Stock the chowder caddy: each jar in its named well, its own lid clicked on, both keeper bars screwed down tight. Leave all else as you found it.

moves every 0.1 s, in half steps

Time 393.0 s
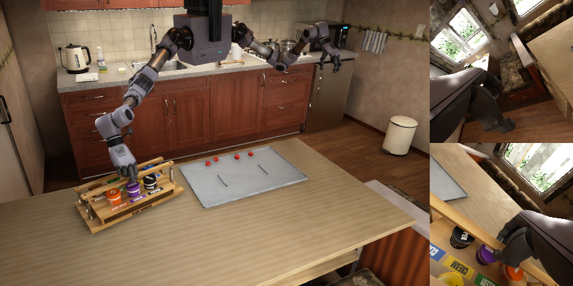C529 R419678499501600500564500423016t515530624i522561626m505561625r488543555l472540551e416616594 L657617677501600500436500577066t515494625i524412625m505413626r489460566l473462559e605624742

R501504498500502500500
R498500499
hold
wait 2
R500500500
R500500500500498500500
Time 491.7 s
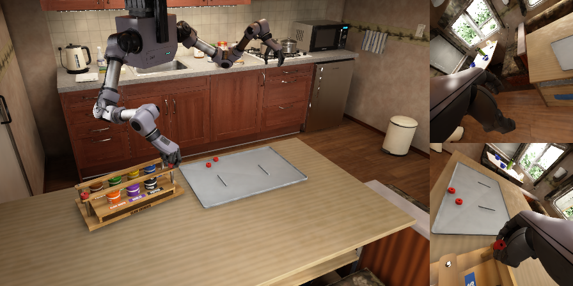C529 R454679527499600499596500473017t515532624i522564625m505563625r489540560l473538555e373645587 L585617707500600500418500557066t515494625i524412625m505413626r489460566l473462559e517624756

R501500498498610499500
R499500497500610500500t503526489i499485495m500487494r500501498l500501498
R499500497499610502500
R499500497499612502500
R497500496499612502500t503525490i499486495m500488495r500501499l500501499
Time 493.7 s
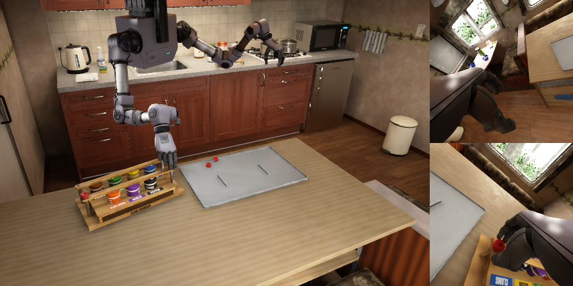C529 R454679526498600499546500411032t515523624i523570625m505569625r489540565l473538558e387655602 L585617707500600500418500557066t515494625i524412625m505413626r489460566l473462559e517624756

R502498501501386498500
R500498500502388496500
R500498500502388496500
R500496500502388496500
R501496498501386498500
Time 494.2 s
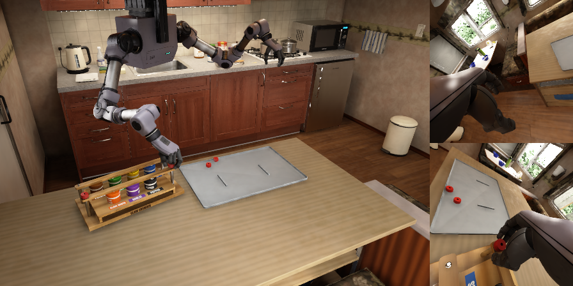C529 R454679526499600499600501490031t515524624i523570625m505570625r489540566l473538559e374643584 L585617707500600500418500557066t515494625i524412625m505413626r489460566l473462559e517624756

R501496498501390498500
R503496499503388499500
R502496501503398499500t500502500i500497500m500497500
R503496504503412499500t500506500i499494500m500494500
R501498503503440499500t500509500i499491500m500491500
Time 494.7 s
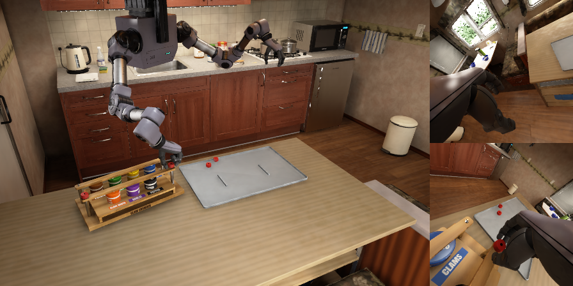C529 R454679526501600499570500572027t515526624i522568625m505567625r489540566l473538559e397633575 L585617707501600500418500557066t515494625i524412625m505413626r489460566l473462559e517624756

R502498501500468500500t500503500i500499500m500499500
R500500500500488500500t501511497i500496498m500497498r500500498l500500498
Rt502521492i499491496m500492495r500500497
Rt502526489i499487495m500488494l500500497
Ri499488496r500500497
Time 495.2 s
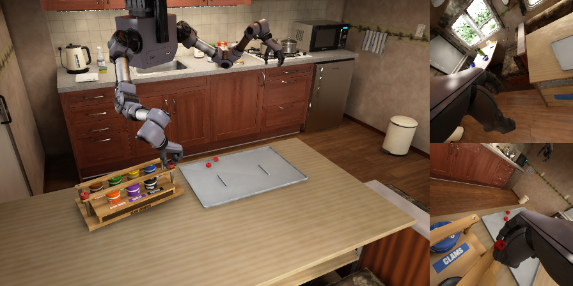C529 R454679526501600500558499581018t515532623i522564624m505565624r489540563l473538557e403630574 L585617707500600500418500557066t515494625i524412625m505413626r489460566l473462559e517624756

Rt503526490i499486496m500486495r500500497l500500498
R502498501500514500500l500500498
R502498501500540500500r500500497l500500498
R500498500500568500500
R500500500500592500500t503527489r500501497l500501498
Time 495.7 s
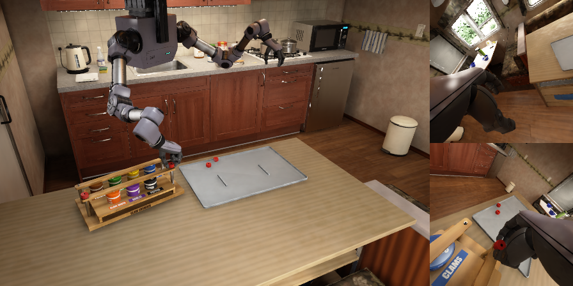C529 R454679526501600500582500557018t515531623i522564625m505564625r489540559l473538554e394635575 L585617707500600500418500557066t515494625i524412625m505413626r489460566l473462559e517624756

R500500500500604500500
R500500500498610499500
R501500498498610499500r500501498l500501498
R501500498498610499500
R501500498500612500500
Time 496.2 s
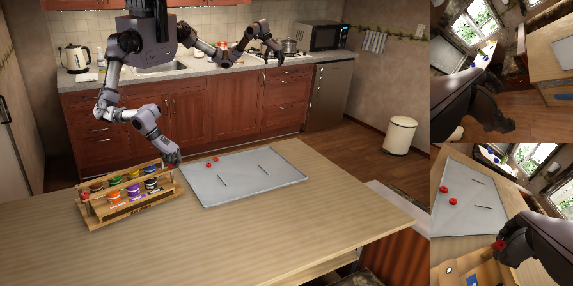C529 R454679527500600499594500465017t516531623i522564625m505564625r488542556l472540551e373645587 L585617707500600500418500557066t515494625i524412625m505413626r489460566l473462559e517624756

R499500497500612500500
R499500497498612499500
R499500497497614501500
R497500496499610502500
R497500496501610503500
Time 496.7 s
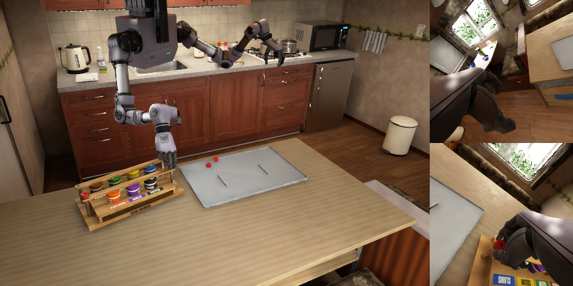C529 R455679527500600500532500405017t516531623i522564625m505563624r488542556l472540551e390656604 L585617707501600500418500557066t515494625i524412625m505413626r489460566l473462559e517624756

R497500496499612502500
R497500496498610504500
R496500498498600504500t500514496i500493498m500494498
R496500498499584502500t500501500i500501500m500500501
R496500498499558502500t500499500m500501500
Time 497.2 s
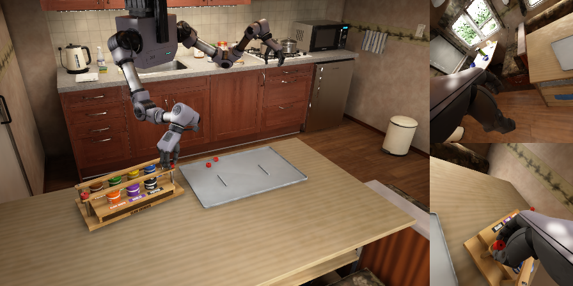C529 R455679526500600500445500416019t516530624i522564625m505563625r488542556l472540551e414651606 L585617707501600500418500557066t515494625i524412625m505413626r489460566l473462559e517624756

R496500500501530503500i500501500
R498500499502498501500t500501499i500501500m500501499
R498500499500464500500t500501499i500501500m500502500
R498500499500432500500t500498499i500504500m500504500
R497502501500408500500t500498499i500503500
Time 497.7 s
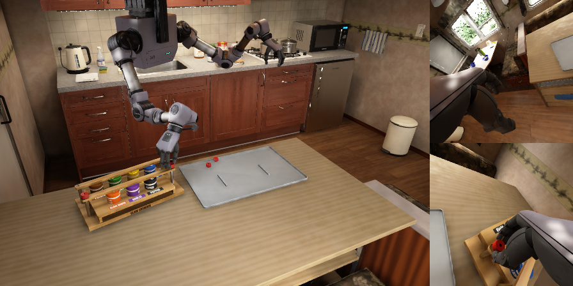C529 R454679526499600500462500407026t516527623i522568625m505567625r488542556l472540551e412652606 L585617707500600500418500557066t515494625i524412625m505413626r489460566l473462559e517624756

R498500499501392498500t500498500i500502500
R500500500501388498500
R501498498498390499500t499498501m500501500r500499503l500499503
R500498500499386497500r500499505l500499504
R500498500501388498500i500501501m500501501r500498506l500499505
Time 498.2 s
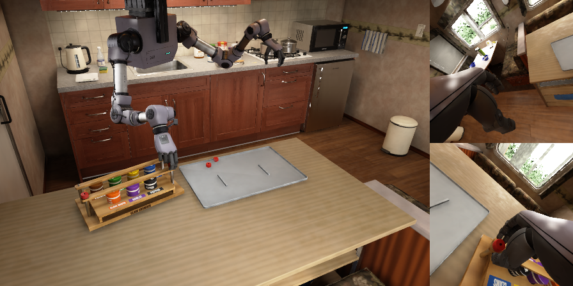C529 R454679526499600499555500416030t515524624i522569625m505569625r488541559l473539554e386655602 L585617707500600500418500557066t515494625i524412625m505413626r489460566l473462559e517624756

R500496500501388498500i500501500r500499506l500499505
R502498501501386498500i500501500r500499505l500499504
R500498500502386496500m500501500
R502498501502390496500r500500502
R500496500502388496500l500500501
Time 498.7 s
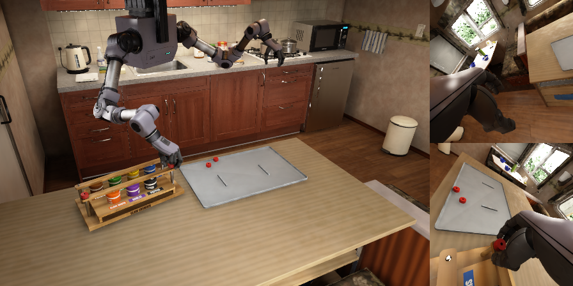C529 R454680526499600499600501499032t515524624i523570625m505570625r489540565l473538559e374643584 L585617707500600500418500557066t515494625i524412625m505413626r489460566l473462559e517624756

R500496500501386498500
R501496498501388498500
R504496500503396499500t500503500i500497500m500496500
R504496502503414499500t500506500i499494500m500493500
R503496504503440499500t500509500i499491500m500495500
